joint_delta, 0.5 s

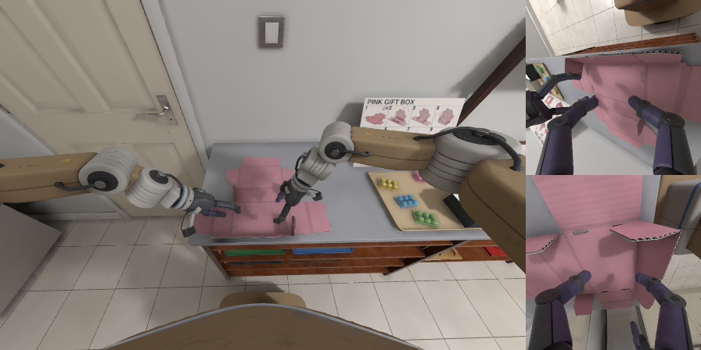R joints 81 16 -96 84 -61 0 -14, 401 -49 79, -1 37 -93, -99 15 7, 66, tips 0 -42 146, 0 41 147. L joints 79 45 -97 119 -41 -12 60, 365 105 121, 19 -58 -79, 12 82 -57, 44, tips 0 30 146, 0 -30 147. Torso joints 559. Base. Head 0 49. Camera 97 1 605, 66 0 -75, 0 -100 0

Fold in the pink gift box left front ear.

R451454434398570498342501t500500500i500500500 L338629488646689301640513t500507500i500493500 B500500500
